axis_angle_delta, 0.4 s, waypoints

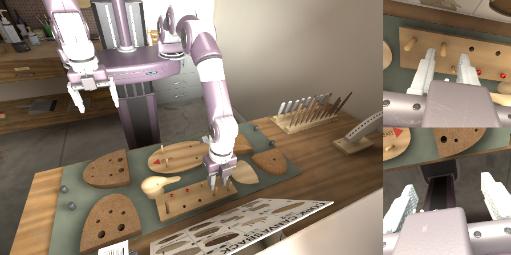R 322 -138 312, 0 0 -100, 0 -100 0, 94. L 614 174 116, 13 0 -99, -1 -100 0, 34. Base. Camera 879 -44 644, -69 30 -65, 36 93 4

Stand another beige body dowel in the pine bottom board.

right position: 0.0 0.0 0.0; rotation: 0.37 0.93 -0.03 0.1
left position: -0.1 0.4 -5.4; rotation: 0.66 -0.75 -0.02 0.5
base: 0.0 0.0 0.0
